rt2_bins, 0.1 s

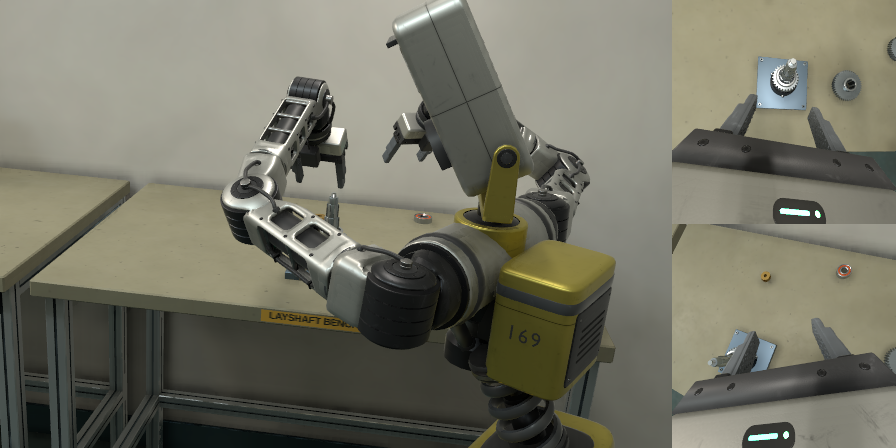R 439 -430 237, 58 -30 -76, -47 -88 0, 74. L 478 -185 223, 19 -51 -84, -93 -36 1, 72. Base. Camera -391 1008 635, 54 -78 -32, -81 -59 8

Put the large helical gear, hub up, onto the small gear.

0 128 128 128 128 128 128 83 128 128 128 128 128 128 88 128 128 118
